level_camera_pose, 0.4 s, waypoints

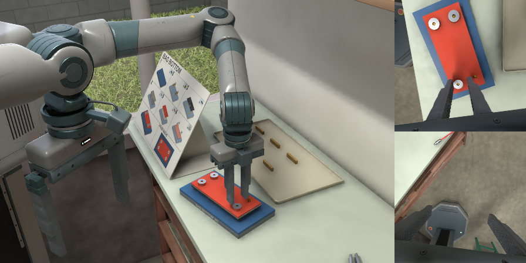R -190 457 531, 0 100 0, -57 0 -83, 128. L 68 730 918, 0 100 0, 89 0 45, 32. Camera 809, -3 50 87, 100 5 0
R453614383500600500443500417128 L517683480500600500589500545032

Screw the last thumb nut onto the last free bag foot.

L521680507500600499535501594032
